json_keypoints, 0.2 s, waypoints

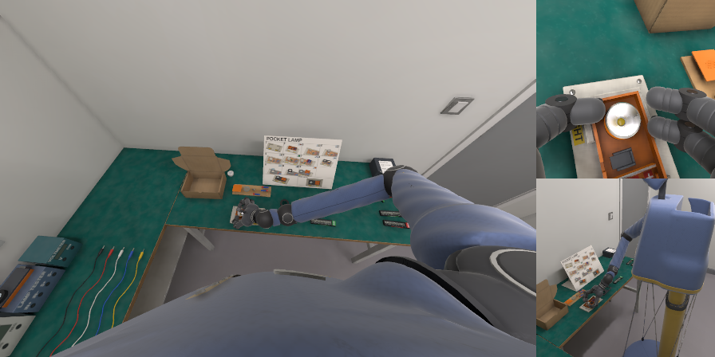R 542 115 37, 48 53 -70, 85 -48 22, 38, tips 0 -30 159, 15 28 160, -15 32 160. Base. Head -5 55. Camera 128 -12 934, 57 -5 -82, -9 -100 0
{"arm": {"points": [484.9, 51.3, 121.0, 518.0, 128.4, 30.5, 566.9, 100.9, 43.3], "thumb": [0.0, -30.2, 159.2], "index": [15.2, 27.5, 160.1], "middle": [-15.2, 32.2, 160.5]}, "base": [0.0, 0.0, 0.000], "head": [-0.087, 0.960]}

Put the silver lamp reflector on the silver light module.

{"arm": {"points": [484.9, 51.6, 141.3, 524.7, 124.6, 52.3, 560.2, 104.7, 61.6], "thumb": [0.0, -19.2, 158.5], "index": [15.2, 18.6, 160.1], "middle": [-15.2, 31.7, 159.5]}, "base": [-0.2, 0.1, 0.000]}
